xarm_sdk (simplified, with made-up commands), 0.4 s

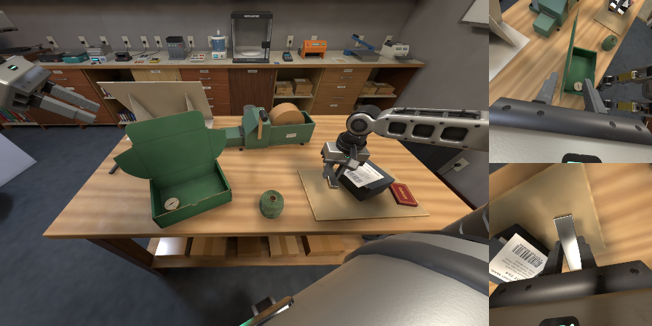R 317 -445 87, 0 0 -100, 52 85 0, 26. L 557 143 330, 0 -69 -72, -100 0 0, 44. Base. Head -24 46. Camera 113 -33 510, 64 -29 -72, -41 -91 0
right.set_servo_cartesian([316.9, -444.6, 87.3, 179.7, 0.1, 148.6])
right.set_gripper_position(202)
left.set_servo_cartesian([557.0, 143.2, 330.3, -179.8, -44.0, -90.2])
left.set_gripper_position(339)
base.move(0.0, 0.0, 0.0)
head.move(-24.2, 45.9)

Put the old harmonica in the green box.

right.set_servo_cartesian([338.0, -370.4, 136.5, 180.0, -0.1, 153.7])
right.set_gripper_position(157)
left.set_servo_cartesian([557.4, 143.1, 329.9, -179.8, -44.0, -90.2])
head.move(-24.1, 45.9)
